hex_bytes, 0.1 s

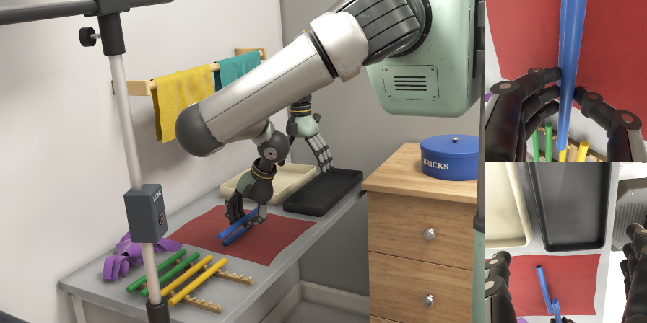R 130 497 1472, -1 100 0, 83 1 -55, 126, tips 0 -75 145, 23 74 147, 0 74 147, -23 74 147. L -54 563 1264, -39 88 26, 74 47 -48, 12, tips 0 16 144, 23 -13 146, 0 -13 146, -23 -14 146. Base. Camera 1393, -3 31 95, 100 9 0

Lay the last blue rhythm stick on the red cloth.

80080080080080080000080080080080080080080080080080080080089E7F684281A7FB804FFF800800800800800800800800800800800800800800800
